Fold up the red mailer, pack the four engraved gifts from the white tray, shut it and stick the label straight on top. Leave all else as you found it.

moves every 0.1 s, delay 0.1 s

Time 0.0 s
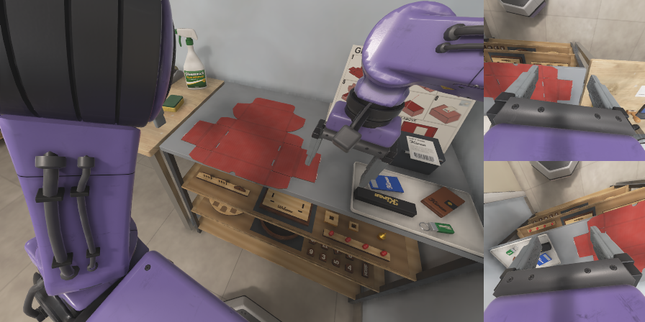C548 R547580311500600500414500551094e577517233 L438580354500600500414500551094e477514281 E531548

hold
B500500503
B500500509
B500500520
L499500500 B500500530
L498500500 B500500540
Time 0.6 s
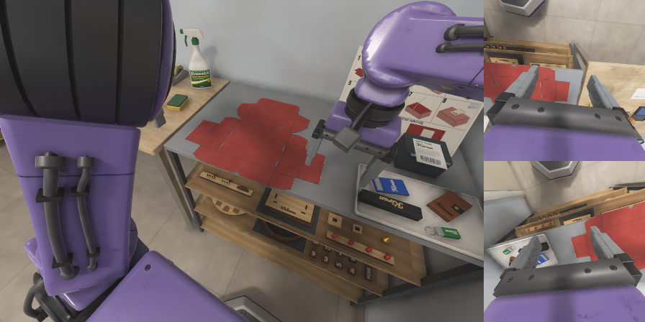C548 R546580311500600500414500551094e577517232 L438580354500600500414500551094e477514281 E531548

R498500501 B500500549
B500500558
L499500499 B500500565
B500500572
B500500577
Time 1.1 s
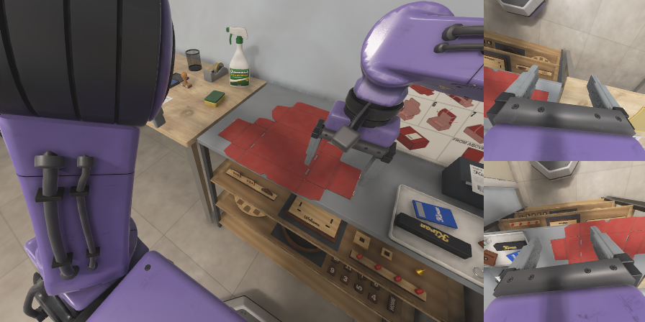C548 R546580311500600500414500551094e577517231 L437580354500600500414500551094e478514281 E531548

L499500499 B500500582
B500500584
B500500587
B500500587
B500500588
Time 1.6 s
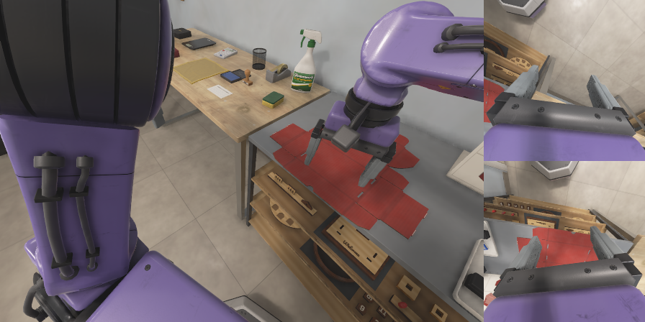C548 R546580311500600500414500551094e577517230 L437580354500600500414500551094e478514281 E531548

B500500586
B500500583
B500500578
B500500573
B500500567
